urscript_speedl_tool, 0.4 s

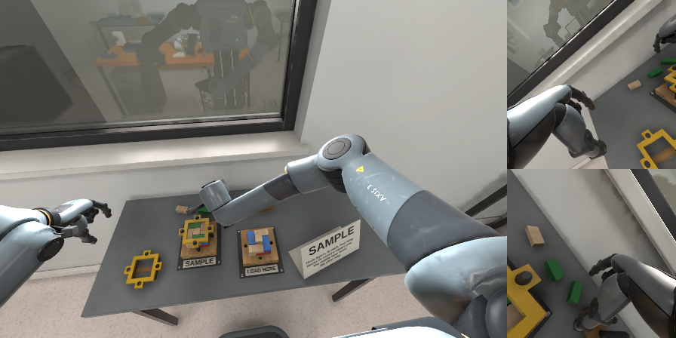R -125 644 439, 18 98 8, -31 -2 95, 56, tips 17 -3 124, 28 95 125, 6 44 75, -13 40 67. L -445 518 268, 1 100 0, 12 0 -99, 41, tips 17 -7 123, 27 -85 125, 6 -44 74, -13 -40 67. Base. Camera 1517, 0 72 69, 100 0 0

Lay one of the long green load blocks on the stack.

speedl(in_tool([0.023, 0.026, 0.057, -0.03, -0.04, -0.13]), a=5) # right
rq_move(106) # right
set_thumb([0.000, 0.000, 0.000]) # right
set_index([0.000, 0.000, 0.000]) # right
set_middle([0.000, 0.000, 0.000]) # right
set_ring([0.000, 0.000, 0.000]) # right
speedl(in_tool([0.000, 0.000, 0.000, 0.00, 0.00, 0.00]), a=5) # left
rq_move(148) # left
set_thumb([0.000, 0.000, 0.000]) # left
set_index([0.000, 0.000, 0.000]) # left
set_middle([0.000, 0.000, 0.000]) # left
set_ring([0.000, 0.000, 0.000]) # left
set_base([0.000, 0.000, 0.000])
